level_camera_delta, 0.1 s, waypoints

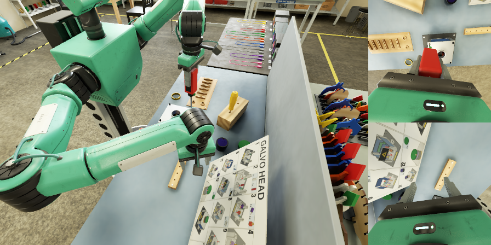R 22 533 273, 0 100 1, -98 0 -19, 74. L 17 400 575, -1 100 1, -55 1 -83, 42. Base. Camera 666, -2 75 66, 100 3 0

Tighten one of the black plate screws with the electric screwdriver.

R500500500499501500500 L500488497499502500490 B500500500
